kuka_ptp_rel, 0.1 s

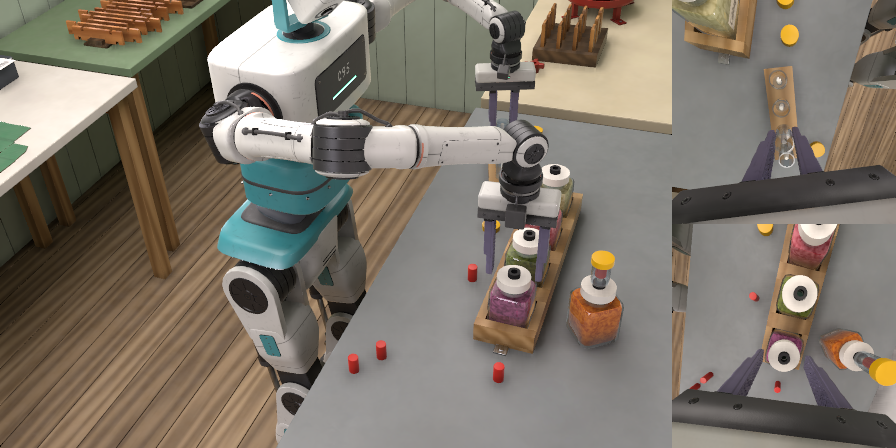R joints 110 23 -118 78 -67 75 129, 539 -141 141, 0 0 -100, 99 15 0, 74. L joints 88 85 -94 122 86 -84 -30, 347 384 85, 0 0 -100, -92 -39 0, 31. Torso joints 402. Base. Camera 825 -1224 1096, -41 68 -61, 89 46 -8

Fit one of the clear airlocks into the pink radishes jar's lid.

R: PTP_REL {A1 1.60, A2 0.68, A3 0.58, A4 3.11, A5 0.21, A6 0.44, A7 0.78}
L: PTP_REL {A1 1.61, A2 -2.31, A3 2.09, A4 -0.45, A5 2.13, A6 -3.01, A7 1.87}
L: GRIP(21.0)
